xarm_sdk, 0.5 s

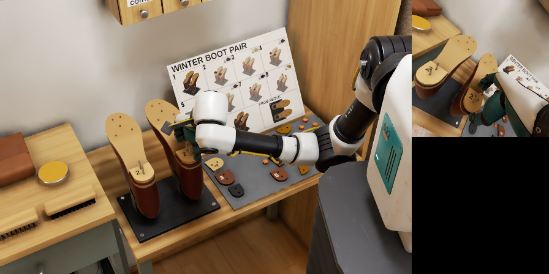R 398 -404 970, 0 0 -100, 42 -91 0, 65, tips 15 7 124, 24 87 125, 6 87 125, -9 40 63, -21 39 58. Base. Camera 368 581 1912, -1 -73 -68, -100 6 -4
arm.set_servo_cartesian([398.1, -404.1, 969.6, 179.9, -0.1, 25.0])
arm.set_gripper_position(578)
arm.move_thumb(15.0, 7.0, 124.4)
arm.move_index(24.3, 87.4, 125.0)
arm.move_middle(6.3, 87.0, 125.1)
arm.move_ring(-9.4, 39.6, 63.2)
arm.move_little(-21.1, 39.4, 57.6)
base.move(0.0, 0.0, 0.0)

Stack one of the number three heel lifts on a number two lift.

arm.set_servo_cartesian([353.9, -429.3, 970.2, 179.9, -0.1, 32.7])
arm.set_gripper_position(583)
arm.move_thumb(14.8, 6.6, 124.4)
arm.move_index(24.3, 87.7, 125.0)
arm.move_middle(6.2, 87.3, 124.9)
arm.move_ring(-9.4, 39.4, 65.8)
arm.move_little(-21.5, 38.9, 58.8)
